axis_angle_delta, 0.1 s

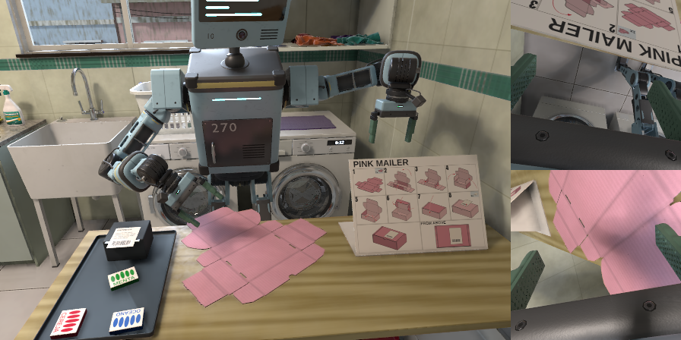R 409 -109 916, 15 75 -64, 7 -65 -75, 110. L 352 477 1106, 3 -3 -100, 5 -100 3, 110. Base. Camera 1301 -11 1440, -91 6 -40, 7 100 -2

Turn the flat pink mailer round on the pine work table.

right position: 0.0 0.0 0.0
left position: -0.2 -0.3 0.0; rotation: -0.57 -0.40 0.72 2.2
base: 0.0 0.0 0.0
